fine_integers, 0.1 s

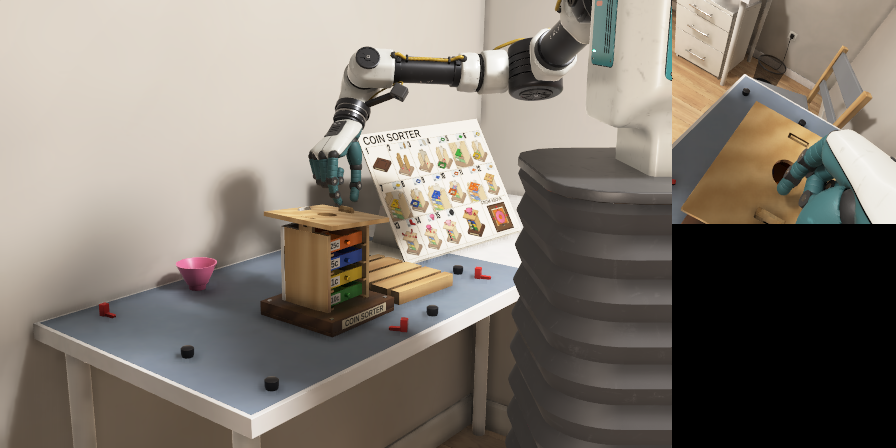R 382 -421 205, -14 13 -98, 64 77 1, 16, tips 15 25 124, 16 69 125, 6 44 73, -10 40 65, -21 39 59. Base. Camera 380 1018 516, 1 -97 -24, -100 -1 -1
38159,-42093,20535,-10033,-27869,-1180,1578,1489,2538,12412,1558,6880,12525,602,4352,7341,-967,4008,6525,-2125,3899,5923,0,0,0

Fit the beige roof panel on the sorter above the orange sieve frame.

38209,-42116,20687,-10187,-28303,-1031,764,1537,2957,12317,1572,6420,12447,567,4305,7394,-973,4006,6569,-2093,3900,5971,-6,-5,-1
